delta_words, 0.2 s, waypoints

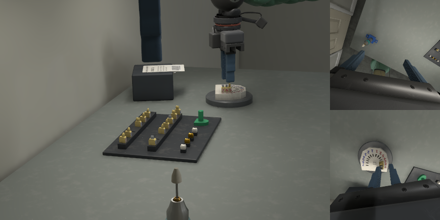R 148 358 1360, 1 100 0, 22 0 -98, 23. L -19 119 627, 0 100 0, -1 0 100, 110. Base. Camera 437, -1 31 95, 100 4 0

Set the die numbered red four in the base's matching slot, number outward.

R left 11 up 3 near 11 ccw 4 tipleft 1 L right 0 B500500500
